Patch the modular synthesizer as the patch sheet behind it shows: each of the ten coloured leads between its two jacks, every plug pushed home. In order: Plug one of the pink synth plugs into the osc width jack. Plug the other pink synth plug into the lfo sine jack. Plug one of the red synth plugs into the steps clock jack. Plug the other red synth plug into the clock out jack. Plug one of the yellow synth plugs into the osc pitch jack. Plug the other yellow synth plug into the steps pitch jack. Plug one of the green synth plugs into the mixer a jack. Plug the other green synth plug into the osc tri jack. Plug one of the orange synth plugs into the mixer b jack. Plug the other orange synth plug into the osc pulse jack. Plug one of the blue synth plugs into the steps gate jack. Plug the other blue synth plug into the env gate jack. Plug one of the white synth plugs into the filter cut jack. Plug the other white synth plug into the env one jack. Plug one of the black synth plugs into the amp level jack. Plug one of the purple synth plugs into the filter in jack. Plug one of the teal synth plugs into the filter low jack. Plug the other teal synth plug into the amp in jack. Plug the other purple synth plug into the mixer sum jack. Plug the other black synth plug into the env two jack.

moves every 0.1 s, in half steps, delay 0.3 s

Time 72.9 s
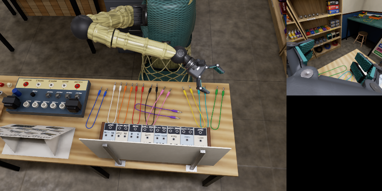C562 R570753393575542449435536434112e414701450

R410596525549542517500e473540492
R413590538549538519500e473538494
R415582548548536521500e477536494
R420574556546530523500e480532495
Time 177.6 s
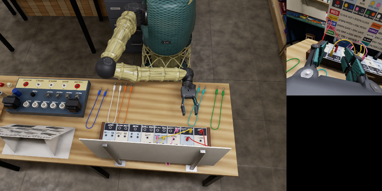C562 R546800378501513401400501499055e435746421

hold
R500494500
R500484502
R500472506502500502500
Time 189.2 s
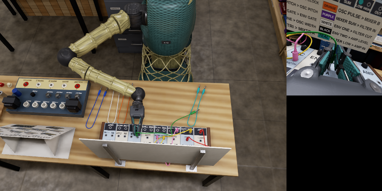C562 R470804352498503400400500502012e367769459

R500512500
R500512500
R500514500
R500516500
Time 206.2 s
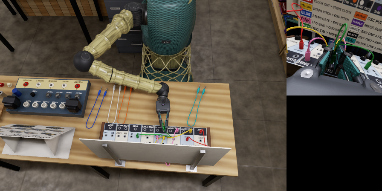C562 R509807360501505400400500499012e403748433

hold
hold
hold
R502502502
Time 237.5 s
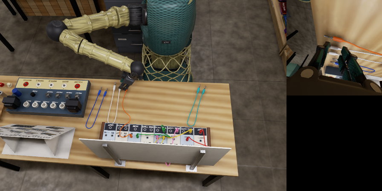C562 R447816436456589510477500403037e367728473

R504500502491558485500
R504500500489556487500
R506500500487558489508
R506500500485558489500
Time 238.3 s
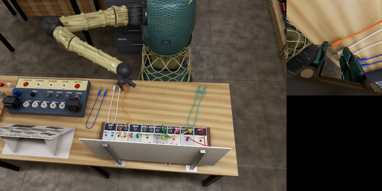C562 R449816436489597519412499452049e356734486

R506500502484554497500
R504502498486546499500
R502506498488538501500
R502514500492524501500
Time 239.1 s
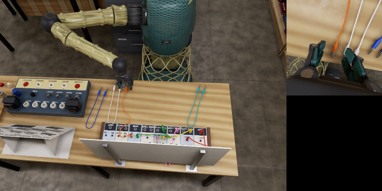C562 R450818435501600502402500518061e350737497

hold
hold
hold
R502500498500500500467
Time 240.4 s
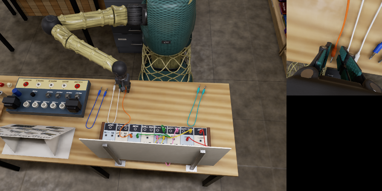C562 R449822432501600503402500518028e350739495

R498508494
R498510496
R500510498
R502510500
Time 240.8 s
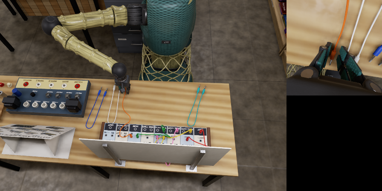C562 R449824431501600503402500518028e350739494

R502512500
R500512500
R500510500
R502508500
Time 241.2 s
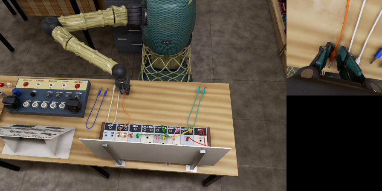C562 R448826430501600503402500518028e350740494

R502500500
hold
hold
hold
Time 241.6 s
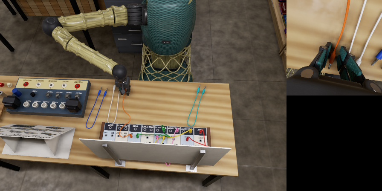C562 R448827430500600502402500519028e351740493

hold
hold
R500500500500500500472
hold
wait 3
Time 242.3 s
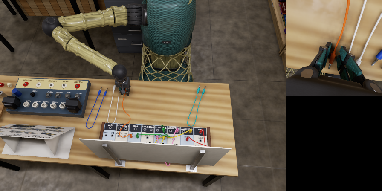C562 R448827430501600502402500518024e351740493

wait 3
R502492500
R502482500
R502456502
R502428500
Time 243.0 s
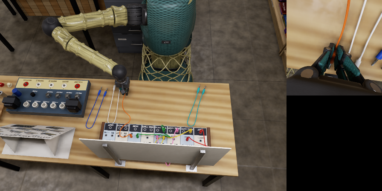C562 R448827430501600503402500518012e351740493

R508400493496498502500
R519384485490498503500
R538386465478498506500e523446490
R558400444464496507500
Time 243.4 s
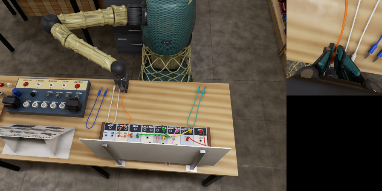C562 R448815430501600502402501518012e351737495

R577432426454494507500
R588460415446492508500
R594482409442492508500e565454427
R594494409440492506500e568468419
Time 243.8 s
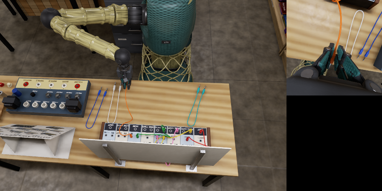C562 R458793421497598482401500516012e356725494

R596498409438492504500e574478412
R596498411438490504500e580488410
R594498411438490504500e581502406
R586498412438492502500
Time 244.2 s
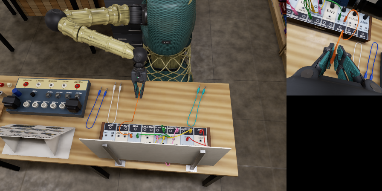C562 R477789401493582444401499511012e370714478

R568498413440492502500
R546498416440490502500
R524502422442490500500
R509510429446492500500
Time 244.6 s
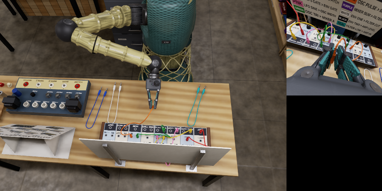C562 R496788382495550414400499506012e388713458

R502528448458494501500
R500542466470496500500
R499550482482498499500
R500550494
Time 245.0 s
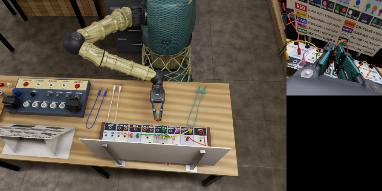C562 R500789365500513401400500500012e396724446

R500536500
R500520500
R500508500
hold
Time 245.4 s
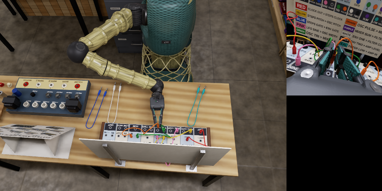C562 R500799362501503400400500499012e398735440

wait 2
R500500500
R496502498
R494502498
R496502500
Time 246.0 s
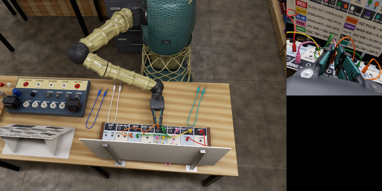C562 R500801362501503400400500499012e399736439

R500506500
R502510500
R502512500
R500512500
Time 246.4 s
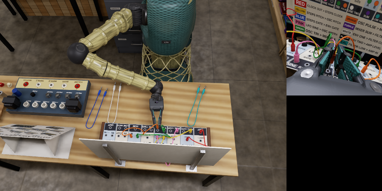C562 R499801362501503400400500499012e398737439

R500510500
R500510500
R500510500
R500512502
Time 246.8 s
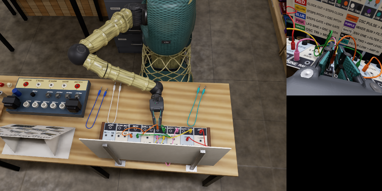C562 R499803361501503400400500499012e398738438

R500510502
R500512500
R500514500
R500516500
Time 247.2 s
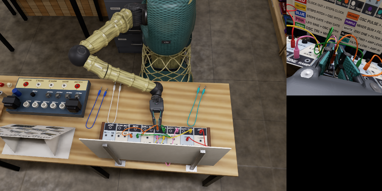C562 R499806361501502400400500499012e399740438

R500514500
R500516500
R500518500
R500522500
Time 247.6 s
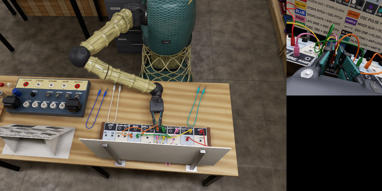C562 R499808361501502400400500499012e399741437

R500524500
R500520500e508504495
R500518500
R500520500
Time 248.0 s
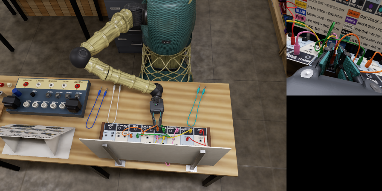C562 R499810362501501400400500499012e399743436

R500522500
hold
hold
R500512500504498500510
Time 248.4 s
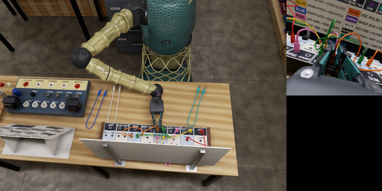C562 R499811362501501400400500499012e400743436

R500502500504498500508
R500498506
R501486516
R501486540
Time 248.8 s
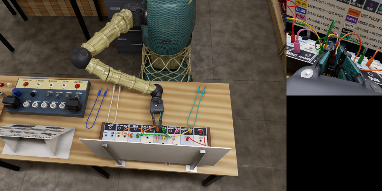C562 R499812362501501400400500499017e400744436

R498488560
R497486574
R499478576500502502513e495484508
R502468558e499474508
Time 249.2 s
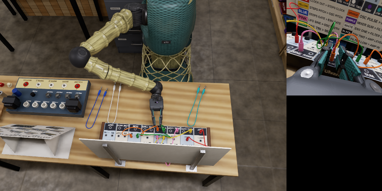C562 R499809368502502400400500498020e399742437

R503460536500500500533
R501466516
R498480504
R500490500
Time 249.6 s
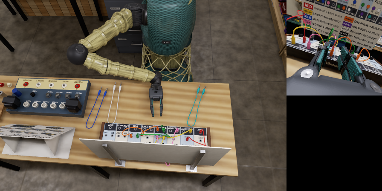C562 R499804382501503400400499499037e397739440

hold
hold
hold
R502494500
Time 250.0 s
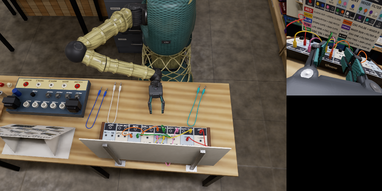C562 R499800383502503400400500498055e395736442

R502482500
R500454500
R500426502
R500398502e485432543
R502380504
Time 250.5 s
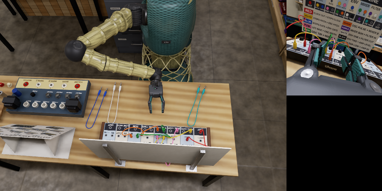C562 R499797383501503400400500499055e395735442

R503372516500504500500
R500372532500510500500
R492374551502514500500
R479378566506518500500
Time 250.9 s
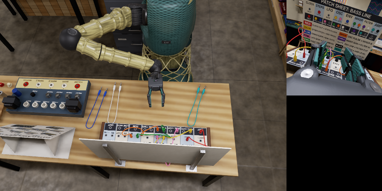C562 R499774383501503400400500499055e391722451

R452392580518522499500
R426414586532524496500
R408446587544524493500
R400478585553524488500
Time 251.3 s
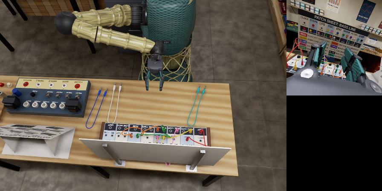C562 R496747395490507401400500510055e389706463

R395508576557520484500
R392532566559518484503
R389560548561512482500
R390580528563508479504
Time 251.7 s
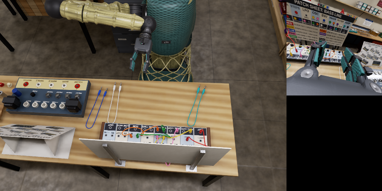C562 R476738414476540411404500526055e375700486

R387592516563504479500
R387598512561502480500e434610553
R389596512559502480500e445604546
R390596510559502480503
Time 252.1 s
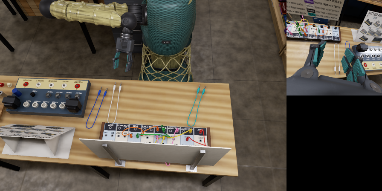C562 R452751423479577439406500533059e356715504

R398596509555500482500
R409596511549500484500
R432594507537500489500
R458592505524500494500
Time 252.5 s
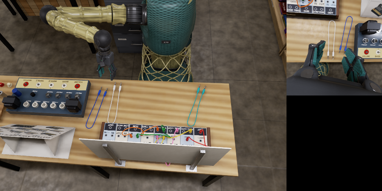C562 R428772426493597478406501533062e344737515

R482592501
R496592500502502502500
R502590500
R502588500500500500500
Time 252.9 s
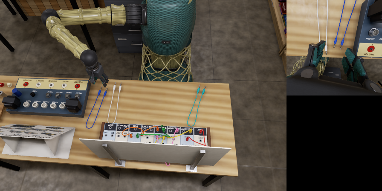C562 R415793428501600502406500533062e340749520

R500578500e496528500
R500564500
R502542500
R502520500
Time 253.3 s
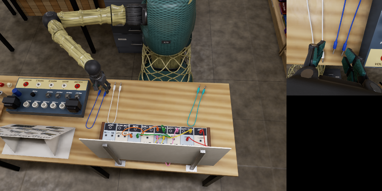C562 R415812428501600503406500533062e339754520

hold
hold
hold
hold
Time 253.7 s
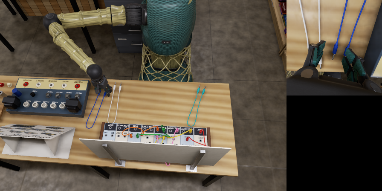C562 R415820427501600503406500533062e339757519

R502500502
R500502500500500500466
R498502494500498500500
R497504492
R497506492500498500500
R497506492500496500500
R497504490
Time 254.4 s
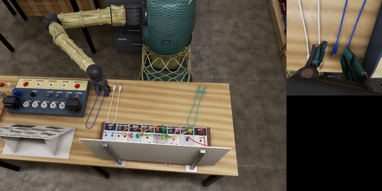C562 R414820427501600502406500533041e339757519

R497506490498498500500
R497506492498496500500
R498508494
R498508496
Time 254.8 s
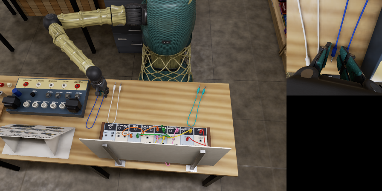C562 R414822425501600503405500531028e339757518

R500510496
R500510498500498500500
R500510498
R500510500
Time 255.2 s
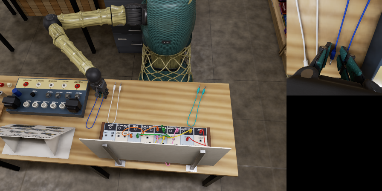C562 R413824424501600502404500529028e339757518

R502510500
R502510500
R502510500
R500508500
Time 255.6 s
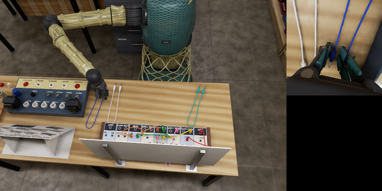C562 R412826423501600502404500528028e339757517

R500498500
hold
hold
hold
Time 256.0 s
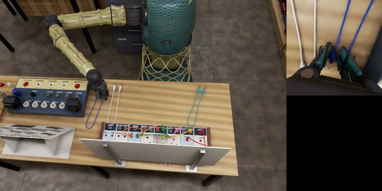C562 R413827423500600501404500528028e339757517

hold
R502500500
R502500500500500500472
hold
hold
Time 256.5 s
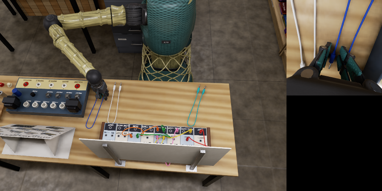C562 R412827423501600502404500528028e339758517

hold
hold
hold
hold
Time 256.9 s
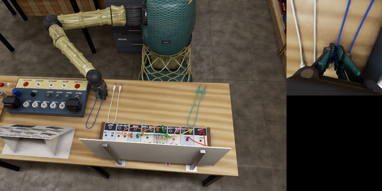C562 R413827423501600502404500528012e339757517

hold
R502498502
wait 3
R502492500
R502482500500500502500
R502456500
R504428500
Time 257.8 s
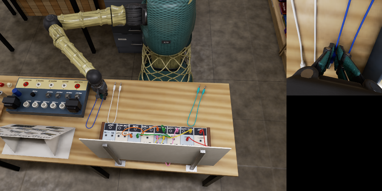C562 R413827423501600502404500528012e339757517

R510400497
R523384490502498500500
R551386478502494500500
R580402466502490500500e535436423
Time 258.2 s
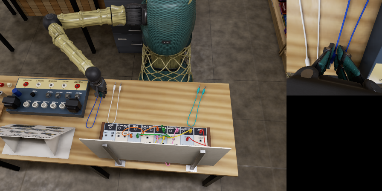C562 R413818423500600502404500528012e340755518

R605432456502488502500
R619462449500488500500
R625484447500486500500
R625496447498486498500e569456393
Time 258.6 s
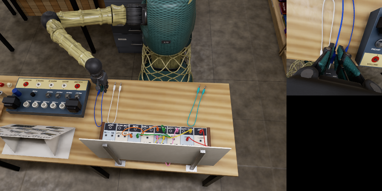C562 R423795419500600502403500524012e344744508

R626500445496486498500e571466397
R624502445490486499500e575468404
R626502445478486500500e572468419
R626502445464486501500e569468433
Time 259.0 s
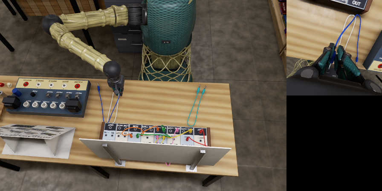C562 R449789408499600503401499514012e358730484

R624500445452488499500e566470443
R624498443444490500500e568472447
R624498443440494498500e576470446
R626498443438496498500e586474442
